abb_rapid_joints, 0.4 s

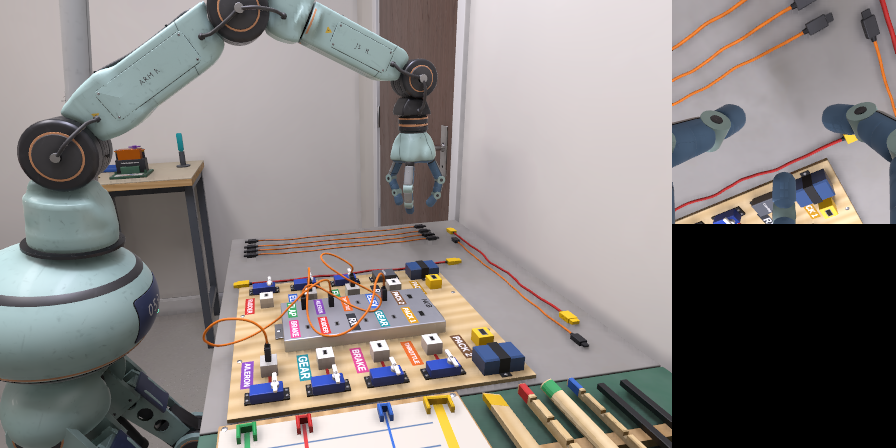R joints -4 41 67 -1 63 63, 610 45 109, 1 0 -100, 52 -85 1, 59, tips 0 -38 147, 33 19 147, -32 19 147. Torso joints 270. Base. Camera 302 -831 367, 15 94 -31, 98 -17 -4
MoveAbsJ [-4.3,41.1,67.2,-0.9,62.7,63.0], vmax, fine, tool0;
g_MoveTo 59.1;
Set_thumb [0.0,-37.6,146.6];
Set_index [32.5,18.8,146.7];
Set_middle [-32.4,18.9,146.8];
Set_torso [269.9];
Set_base [0.0,0.0,0.0];

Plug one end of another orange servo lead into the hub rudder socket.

MoveAbsJ [-8.0,52.3,53.5,-1.5,64.2,69.0], vmax, fine, tool0;
g_MoveTo 59.7;
Set_thumb [0.0,-37.9,146.7];
Set_index [32.9,18.6,146.8];
Set_middle [-32.1,18.6,146.9];
Set_base [0.1,0.0,0.0];
